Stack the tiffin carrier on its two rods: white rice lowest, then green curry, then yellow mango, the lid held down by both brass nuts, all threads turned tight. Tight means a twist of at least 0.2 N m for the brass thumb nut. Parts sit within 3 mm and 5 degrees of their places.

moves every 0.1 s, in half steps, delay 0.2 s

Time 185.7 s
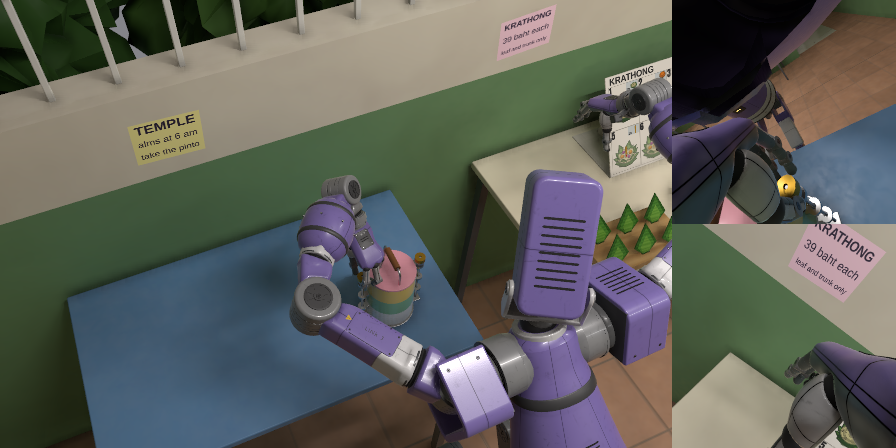C551 R659799563500600500460500591096t515488623i521606624m504606625r487607622e699769476 L512827474500600500444500583028t520476624i528432625m505433625r490458557e487783427

Lr500500504
Lr500500503
hold
hold
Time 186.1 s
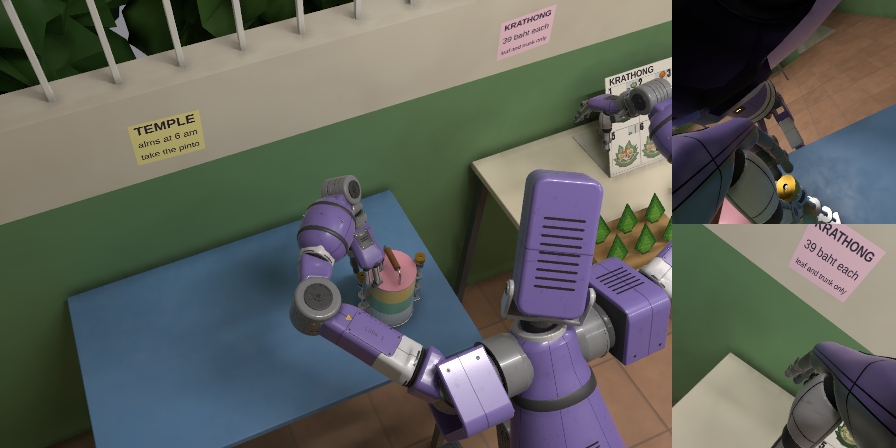C551 R659799563500600500460500591096t515488623i521606624m504606625r487607622e699769476 L512827474500600500444500583033t516477624i524430625m506429625r490460565e487783427

L500484500
L498470500500498500500e505478497
L491464502500486500500e504474493
L481468504500472500500t499500500
L466474504500454500500
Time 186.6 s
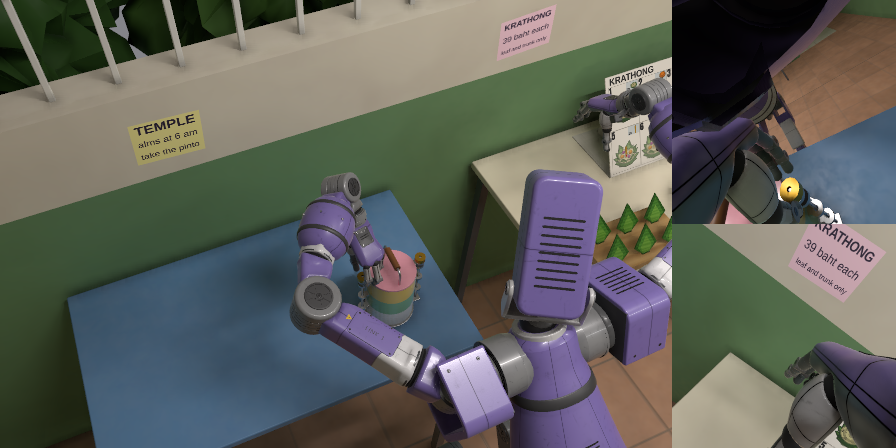C551 R659799563500600500460500591096t515488623i521606624m504606625r487607622e699769476 L512824474500600500443500582033t516477624i524430625m506430625r490460566e487781427

L457480506500442500500
L453484505500436500500
L453484507500432500500e487494462
L453482505500432500500
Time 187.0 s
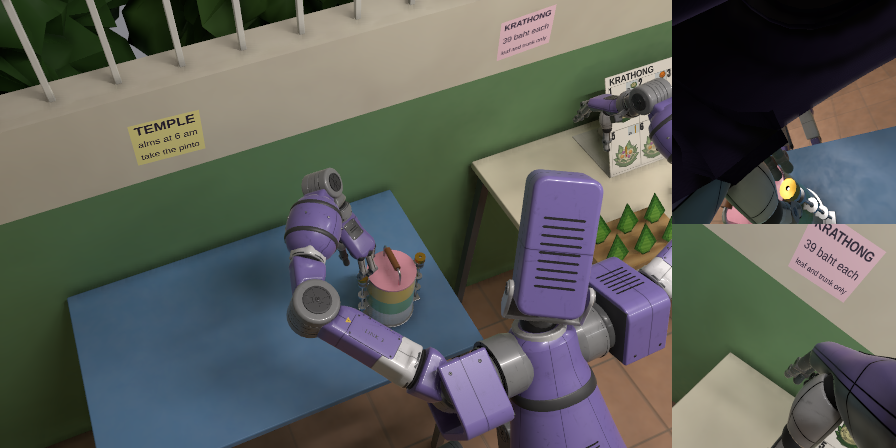C551 R659799563500600500460500591096t515488623i521606624m504606625r487607622e699769476 L506818475500600500422500562032t515477624i524430625m506430625r490460566e486779422

L451482507500432500500
L451482507500432500500
L451484507500434500500
L453482507502434500500
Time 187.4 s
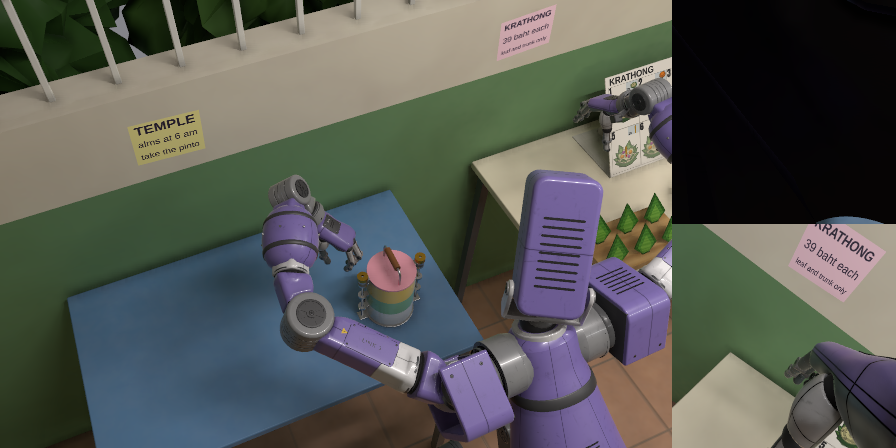C551 R659799563500600500460500591096t515488623i521606624m504606625r487607622e699769476 L497815476500600500403500524032t515477624i524430625m506430625r490460566e483779415

L453482505502434500500
L453484505500434500500e489514462
L453484507500434500500e490514465
L453484507500434500500e492512463
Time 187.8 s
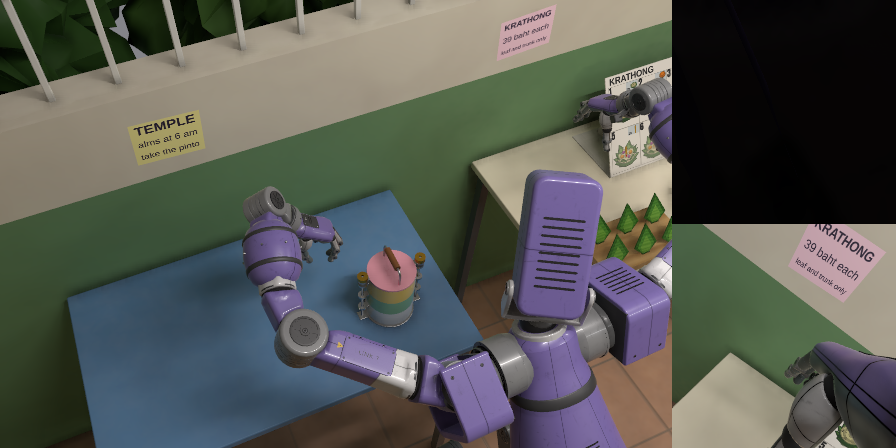C551 R659799563500600500460500591096t515488623i521606624m504606625r487607622e699769476 L486811478500600500405500470032t515477624i524430625m506430625r490460566e480780406

L457482506500438502500e493512469
L464488504500448502500e496506472
L474492504500464500500e498502481
L487496501502482500500
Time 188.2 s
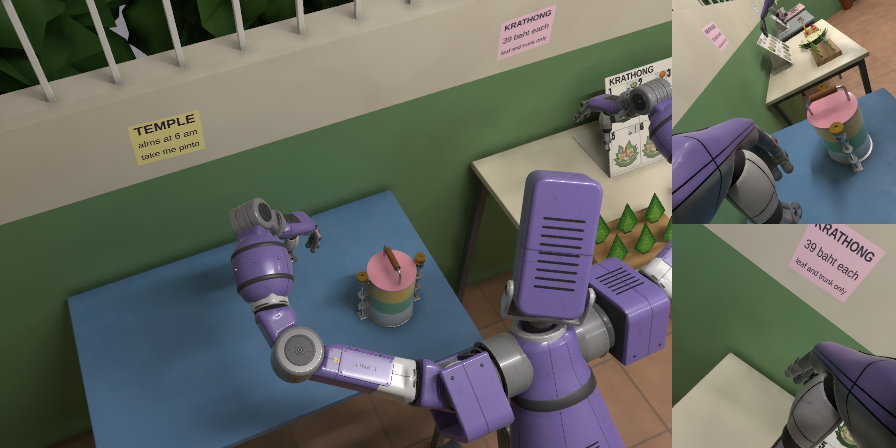C551 R659799563500600500460500591096t515488623i521606624m504606625r487607622e699769476 L476807479500600500428500430032t515477624i524430625m506430625r490460566e479783399

hold
hold
L500500500500500500500
hold
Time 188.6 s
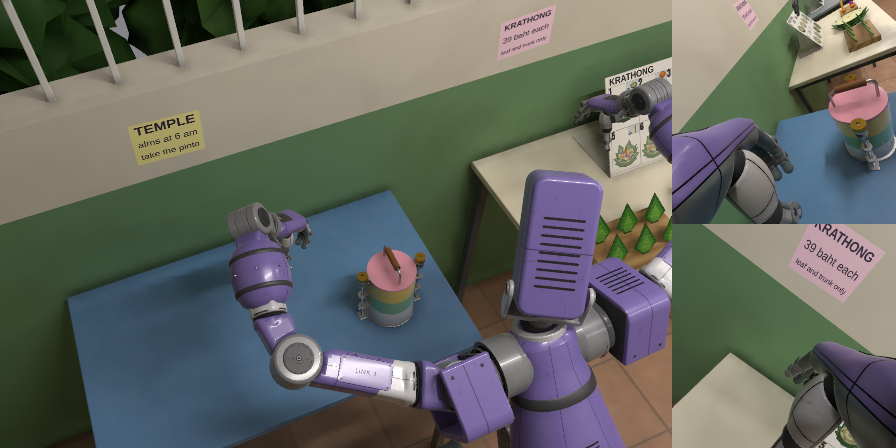C551 R659799563500600500460500591096t515488623i521606624m504606625r487607622e699769476 L473806479500600500441500419032t515477624i524430625m506430625r490460566e478783397

L500500500
hold
hold
hold
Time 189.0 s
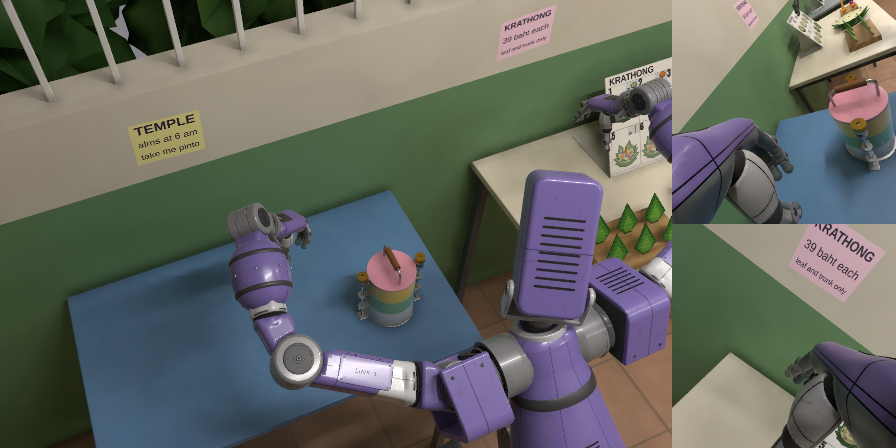C551 R659799563500600500460500591096t515488623i521606624m504606625r487607622e699769476 L473806479500600500441500419032t515477624i524430625m506430625r490460566e478783397

hold
hold
hold
hold
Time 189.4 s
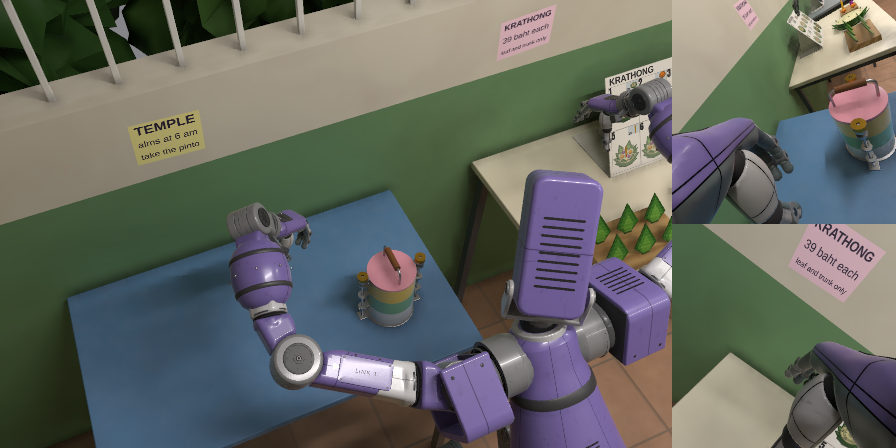C551 R659799563500600500460500591096t515488623i521606624m504606625r487607622e699769476 L473806479500600500441500419032t515477624i524430625m506430625r490460566e478783397

done
